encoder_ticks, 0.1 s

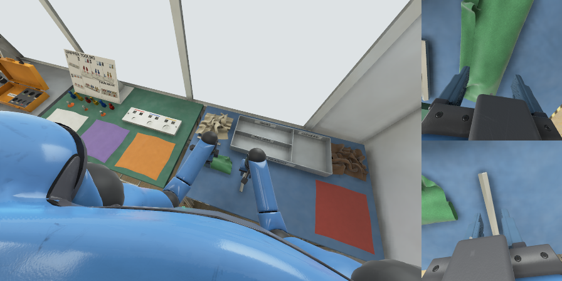R joints -21 2 93 0 -95 23, 425 -81 56, 0 0 -100, -3 -100 0, 34. L joints -13 3 92 0 -95 -75, 450 133 59, 1 0 -100, -100 -4 -1, 76. Torso joints 806. Base. Camera 95 20 896, 49 15 -86, 29 -96 0
1807,2075,3101,2050,966,2306,34,1905,2085,3094,2047,971,1191,76,806,0,0,2048

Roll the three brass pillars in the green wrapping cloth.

1807,2075,3100,2050,966,2306,34,1901,2083,3082,2049,982,1161,76,806,0,0,2048
